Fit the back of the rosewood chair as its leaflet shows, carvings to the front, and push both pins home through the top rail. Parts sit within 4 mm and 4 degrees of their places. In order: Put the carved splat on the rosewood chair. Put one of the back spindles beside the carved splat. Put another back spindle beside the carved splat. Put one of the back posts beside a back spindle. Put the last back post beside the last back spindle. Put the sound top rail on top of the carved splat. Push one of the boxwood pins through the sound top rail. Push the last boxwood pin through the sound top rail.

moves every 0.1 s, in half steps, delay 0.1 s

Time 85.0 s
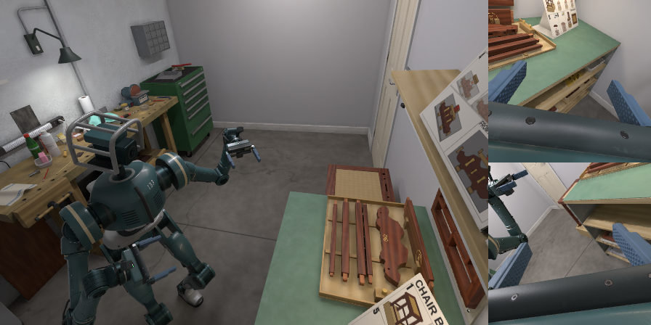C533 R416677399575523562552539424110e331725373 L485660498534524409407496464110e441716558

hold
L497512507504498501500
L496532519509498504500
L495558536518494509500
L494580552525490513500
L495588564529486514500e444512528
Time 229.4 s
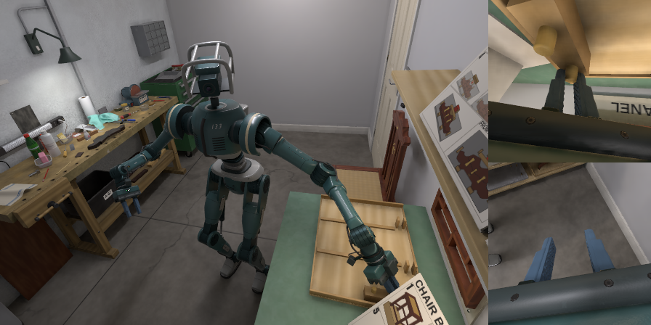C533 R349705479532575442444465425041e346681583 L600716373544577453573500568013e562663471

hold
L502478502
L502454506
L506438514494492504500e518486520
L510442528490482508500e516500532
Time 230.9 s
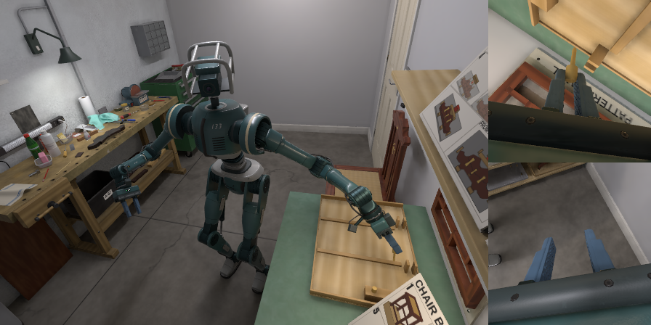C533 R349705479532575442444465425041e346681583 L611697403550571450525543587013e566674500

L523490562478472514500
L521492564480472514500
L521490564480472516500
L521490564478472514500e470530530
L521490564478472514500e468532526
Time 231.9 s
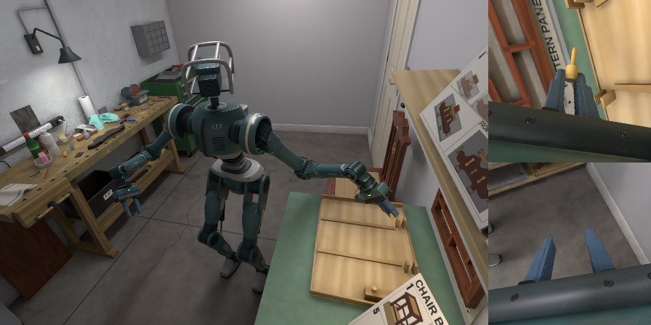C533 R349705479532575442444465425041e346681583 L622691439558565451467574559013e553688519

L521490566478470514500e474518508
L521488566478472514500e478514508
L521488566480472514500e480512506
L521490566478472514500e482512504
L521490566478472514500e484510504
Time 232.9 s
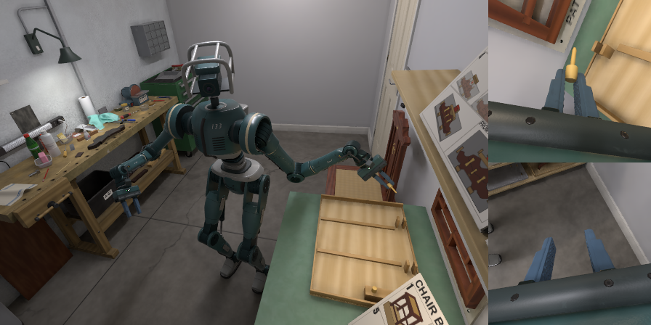C533 R349705479532575442444465425041e346681583 L633685475566562457431572499013e542695523

L519490566478472512500e500502494
L519490566478472512500e502496512
L519488566478472512500e504486538
L519490568476472514500e505480554
L521490568476472514500e505476558
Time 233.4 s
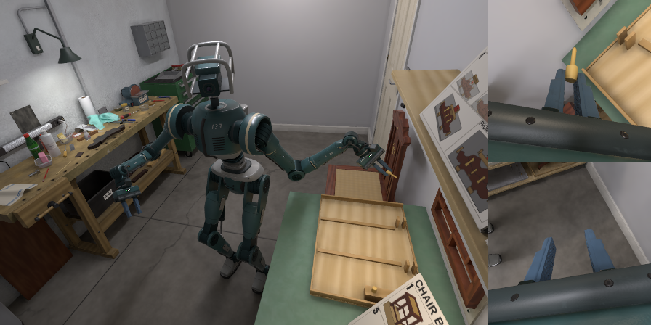C533 R349705479532575442444465425041e346681583 L638682493569562462427559466013e543694526

L521490568478472512500e505478546
L519490568478472512500e502478542
L519490568478470512500e501474550
L519490568478470512500e503472546
L519490568478472512500e504480530
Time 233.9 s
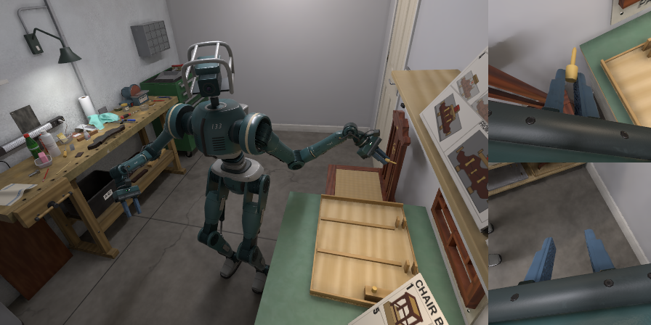C533 R349705479532575442444465425041e346681583 L644679512571563468435540436013e544687540

L521490568478472510500e504476530
L521490568478472510500e504476530
L519490570478470512500e508480518
L517492564480472510500
L510496538488484506500
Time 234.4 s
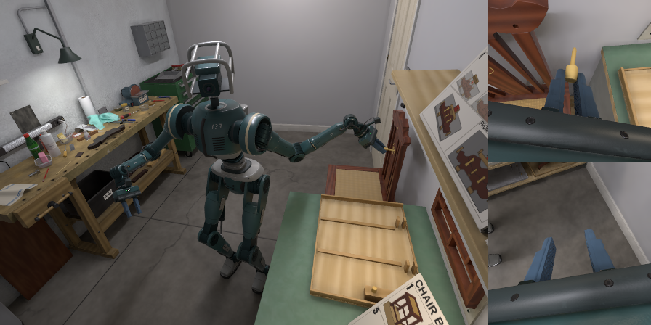C533 R349705479532575442444465425041e346681583 L649676530572564473452518414013e546681548

L504498512
hold
L500500498500500500500
L502500504498498500500
L508498528490488504500
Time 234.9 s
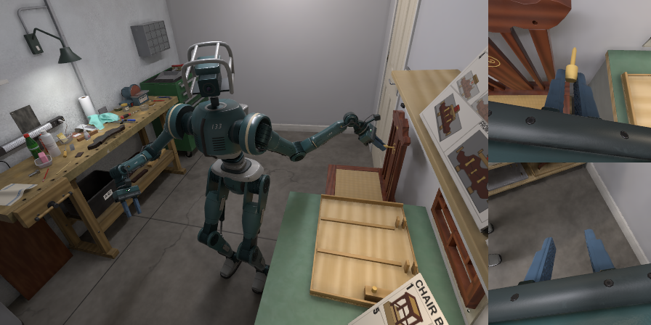C533 R349705479532575442444465425041e346681583 L650675533572564474456514411013e547680548

L515494552482480506500e504476524
L515494550482480506500e502474526
L510496538488486504500e504484512
L506496518494492502500
hold
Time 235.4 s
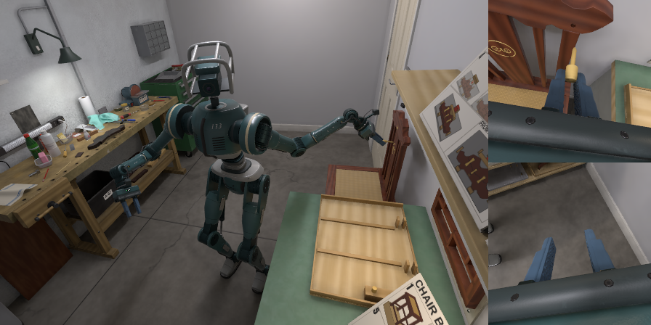C533 R349705479532575442444465425041e346681583 L653674544573564476469500405013e548676552

hold
hold
L500502500
hold
L498502500
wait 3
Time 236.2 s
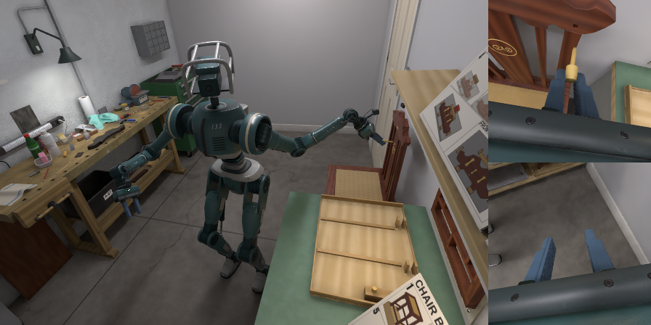C533 R349705479532575442444465425041e346681583 L653674544573564477469500405013e548676552

L516502498500500496500
L532502498500500494500
L538502494500500494500
L532500492
L518500496
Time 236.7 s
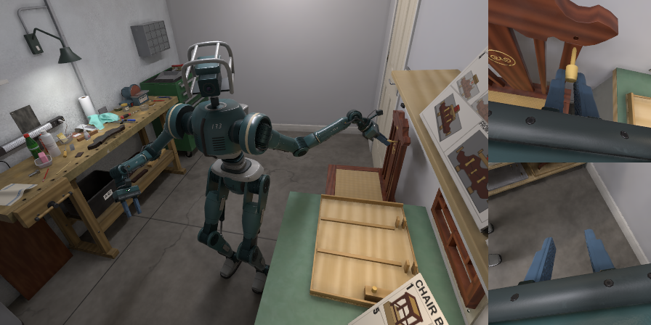C533 R349705479532575442444465425041e346681583 L659675543575562476469501405013e550674550

hold
hold
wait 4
L500498500
hold
hold
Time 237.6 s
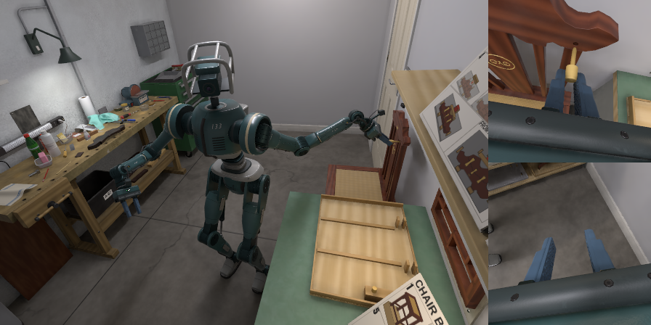C533 R349705479532575442444465425041e346681583 L660674542575562477469501405013e552673550

hold
L502500500
L504500500498500500500
L506500498
L508500496
L510500496
L512500496
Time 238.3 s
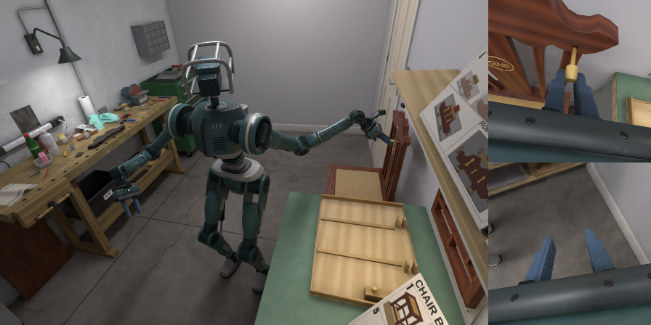C533 R349705479532575442444465425041e346681583 L662674542575561476469500405013e553673549

L512500496
L510500496
L510500498
L512500498
L512500496
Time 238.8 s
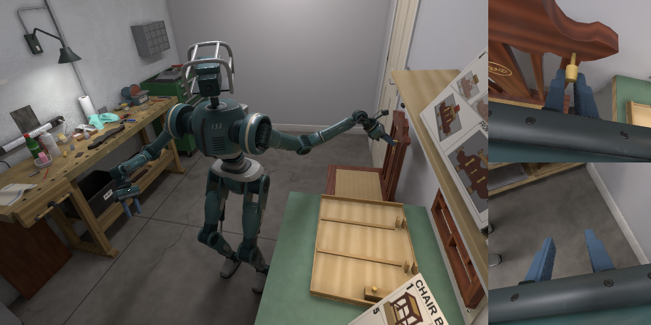C533 R349705479532575442444465425041e346681583 L665674541575561476469500405013e555671548

L510500496
L510500498
L510500498
L512500496e510496490
L512500496e512496488
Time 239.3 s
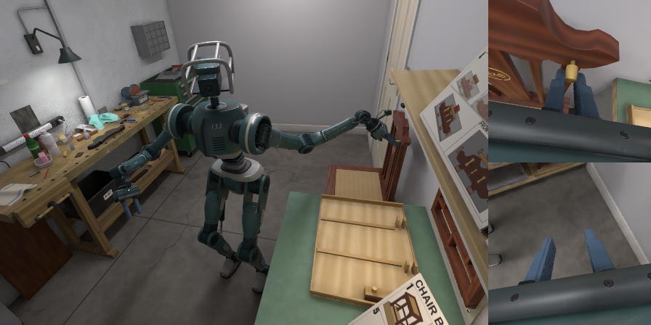C533 R349705479532575442444465425041e346681583 L668674540575561476469500405013e557669547

L512500498500498500500
L510500498
L512500496
L512500496
L510500498
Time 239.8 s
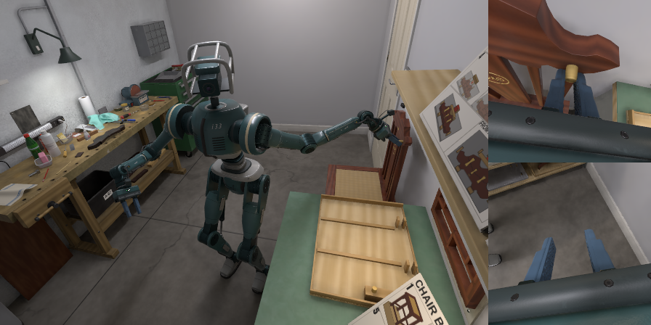C533 R349705479532575442444465425041e346681583 L671674539575561476470500405013e560667545

L512500498
L514500496
L498500502
hold
L502500500
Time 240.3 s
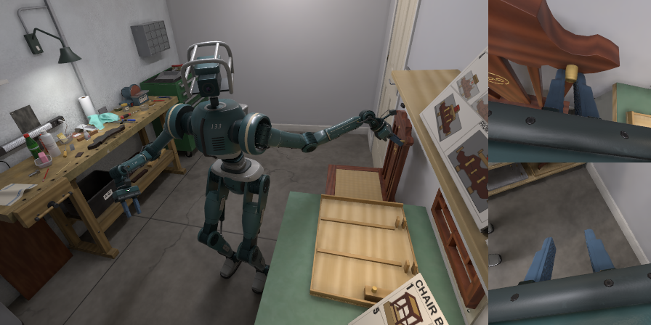C533 R349705479532575442444465425041e346681583 L671674539575562476470500405013e560666545

hold
hold
hold
L500502500
L498504502
L490504504
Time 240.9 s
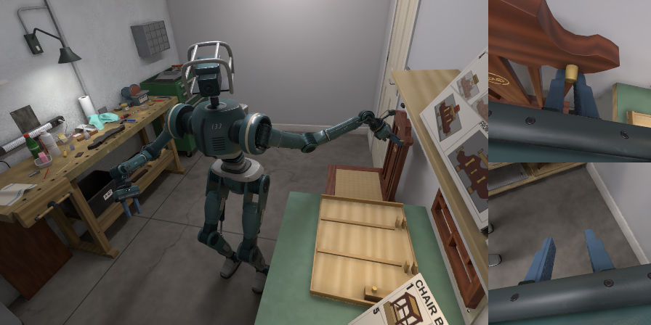C533 R349705479532575442444465425041e346681583 L671674539575561476470500405013e560667545

L484504506
L488504504
hold
hold
hold
L498502502500500502517
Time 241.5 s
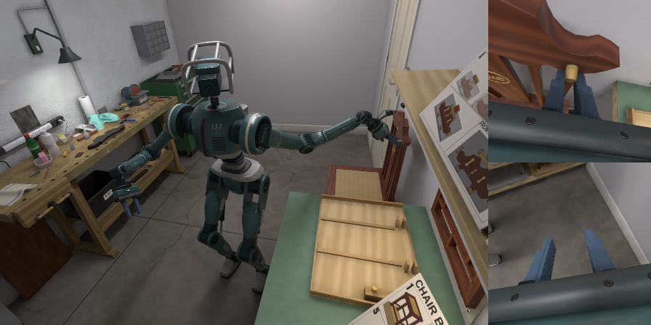C533 R349705479532575442444465425041e346681583 L669674540576561476470500405013e558668546

hold
hold
hold
hold
hold
hold
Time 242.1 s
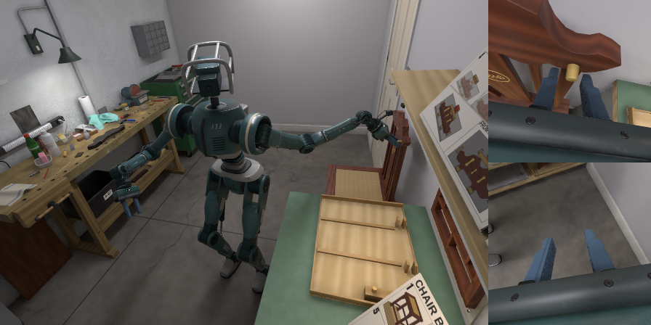C533 R349705479532575442444465425041e346681583 L669675540575561476470500405030e558668546

hold
hold
hold
L502500498
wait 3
L478500506
L456500513502502500500
L452502511508512496500e464530516
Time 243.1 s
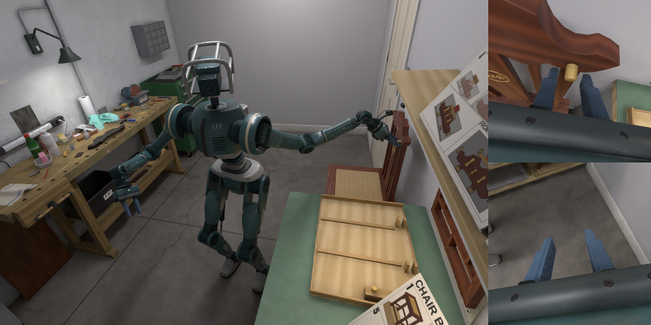C533 R349705479531575442444465425041e346681583 L667675540575561476470500405030e557669547

L462504500516522492500
L472506490520528488500
L476506484520530488508
L478506480520530488500
L480508478520530486500
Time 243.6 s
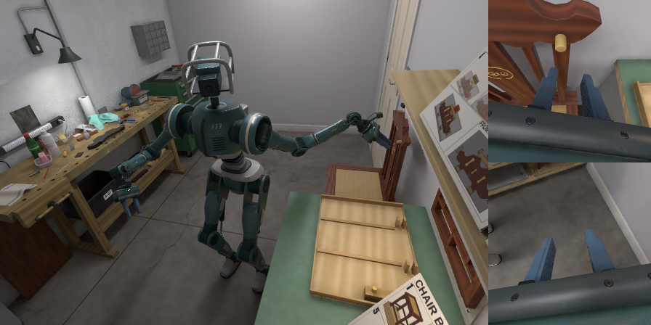C533 R349705479532575442444465425041e346681583 L657676540575559470453516413036e548675552

L480510476520530486500
L480510474520530486500e486512502
L480510472520528486500e486514498
L480510470520528486500e486512500
L480512468520530486500
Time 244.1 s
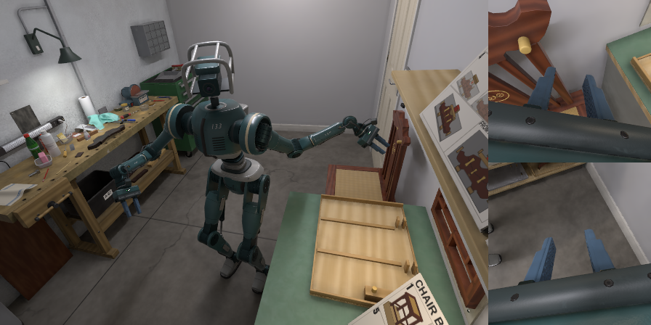C533 R349705479532575442444465425041e346681583 L652678533573556461435539434038e543678553

L480512466520528486500
L480512462520528484500
L480514462520528484500
L478514460520528484500
L478514458520528484500e488514494
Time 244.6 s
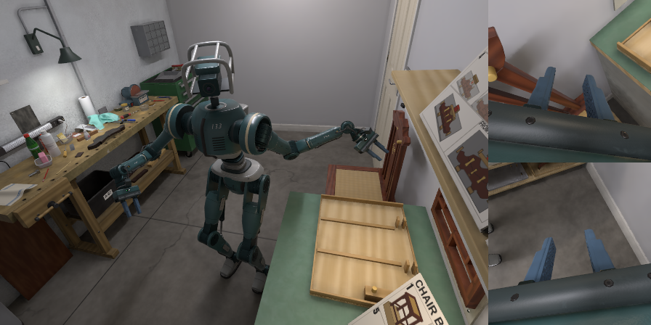C533 R349705479532575442444465425041e346681583 L646681524570554453429559462038e539681554

L477516456520528484500
L477516454520526484500
L475516454520526482500
L475514452520526482500
L475516450520526484500e492510492
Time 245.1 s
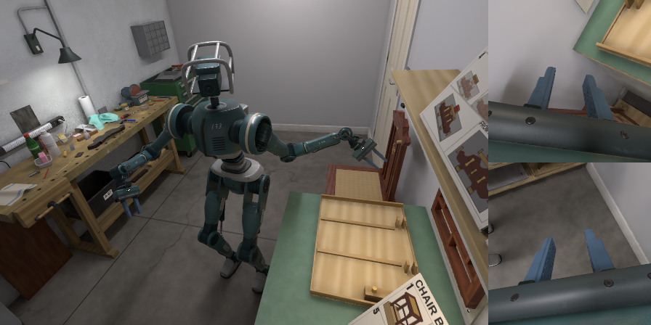C533 R349705479532575442444465425041e346681583 L640686512565553446434575494038e536684553

L475518446520528484500e494512490
L475518444520528482500
L473516442520526482500
L471518440520526482500
L471518440520526482500
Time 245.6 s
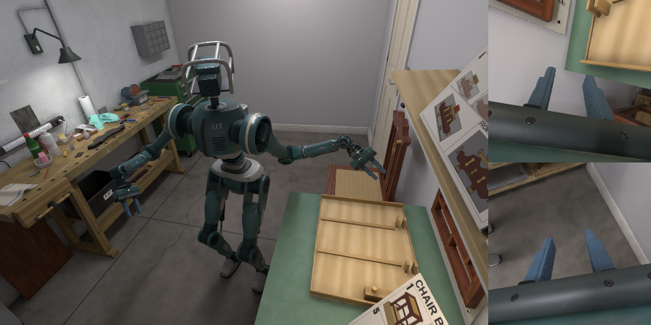C533 R349705479532575442444465425041e346681583 L633690497560554441449583524038e534687552

L471518436520526482500e498510488
L471518434522526482500e502510486
L469520430522526482500
L467518430522526482500
L467518430520524482500
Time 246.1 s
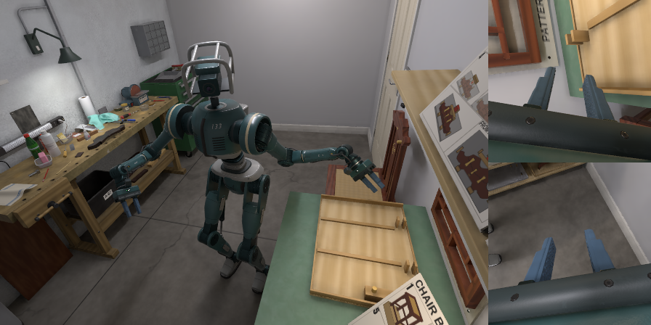C533 R349705479532575442444465425041e346681583 L625696479554556438473582550038e534688549

L467518426520524480500e512506480
L465518422522526482500e516506474
L463516420524526482500e522504472
L463516418524524482500
L463516416522524482500
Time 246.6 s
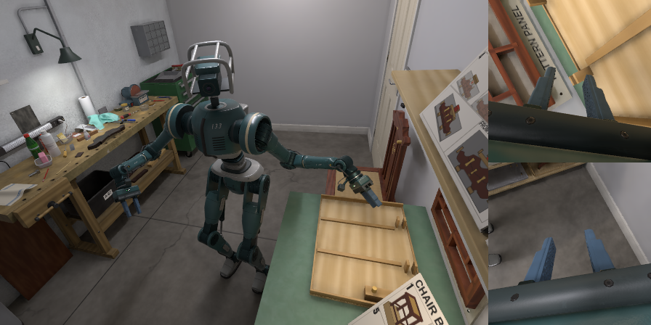C533 R349705479531575442444465425041e346681583 L616701459550560437501572570038e538689543

L461512414522524484500
L459512414524524484500e535498452
L459510412526524482500e537498444
L459508410526522482500e541494438
L457506408526522484500e543486432
